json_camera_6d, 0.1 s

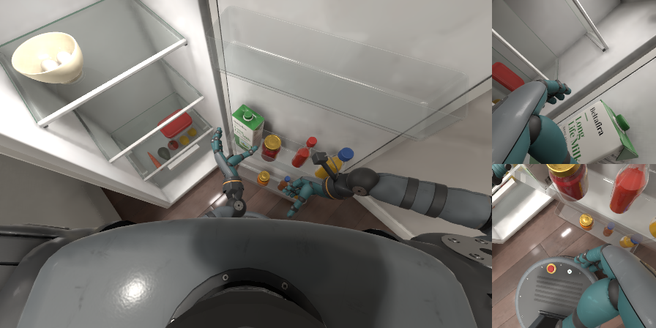R 132 116 564, -63 67 39, 11 -42 90, 96, tips 15 -12 123, 21 106 124, 4 106 125, -13 107 122, -28 104 102. L -30 -83 598, 47 -82 33, 88 44 -17, 96, tips 15 23 117, 21 -114 120, 4 -114 121, -13 -114 117, -27 -107 100. Camera 640, 0 -36 -93
{"right": {"position": [0.132, 0.116, 0.564], "rotation": [-0.767, -0.611, -0.196, 0.106, -0.421, 0.901], "gripper": 0.096, "thumb": [0.015, -0.012, 0.123], "index": [0.021, 0.106, 0.124], "middle": [0.004, 0.106, 0.125], "ring": [-0.013, 0.107, 0.122], "little": [-0.028, 0.104, 0.102]}, "left": {"position": [-0.030, -0.083, 0.598], "rotation": [0.003, -0.374, -0.927, 0.882, 0.438, -0.174], "gripper": 0.096, "thumb": [0.015, 0.023, 0.117], "index": [0.021, -0.114, 0.120], "middle": [0.004, -0.114, 0.121], "ring": [-0.013, -0.114, 0.117], "little": [-0.027, -0.107, 0.100]}}

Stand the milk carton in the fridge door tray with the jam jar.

{"right": {"position": [0.133, 0.116, 0.565], "rotation": [-0.767, -0.611, -0.195, 0.107, -0.421, 0.901], "gripper": 0.096, "thumb": [0.015, -0.012, 0.123], "index": [0.021, 0.106, 0.124], "middle": [0.004, 0.106, 0.125], "ring": [-0.013, 0.107, 0.122], "little": [-0.028, 0.104, 0.102]}, "left": {"position": [-0.051, -0.058, 0.575], "rotation": [0.002, -0.373, -0.928, 0.882, 0.438, -0.174], "gripper": 0.096, "thumb": [0.015, 0.021, 0.118], "index": [0.021, -0.115, 0.119], "middle": [0.004, -0.114, 0.121], "ring": [-0.013, -0.115, 0.117], "little": [-0.028, -0.110, 0.098]}}
